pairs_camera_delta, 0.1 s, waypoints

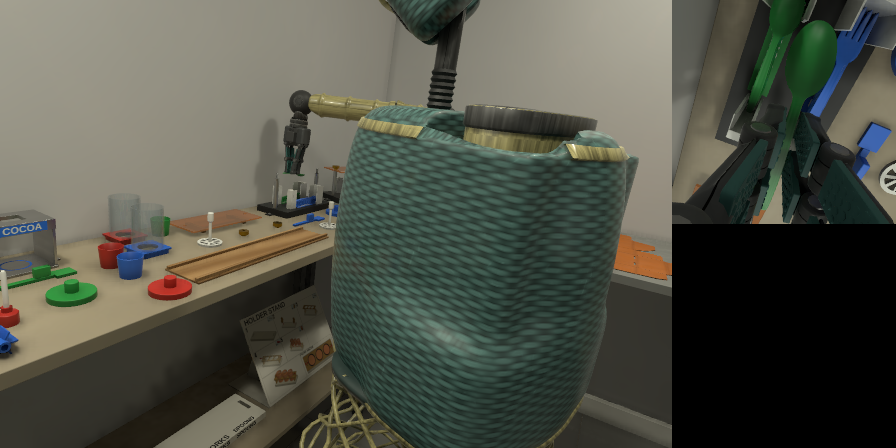R -155 -196 1600, -15 97 18, 88 22 -41, 10. Base. Camera 404, 10 -96 -26

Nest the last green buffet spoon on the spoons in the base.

position x=-16 y=+6 z=+42 rotation rx=-0.6 ry=+5.8 rz=+1.1 grip=-4
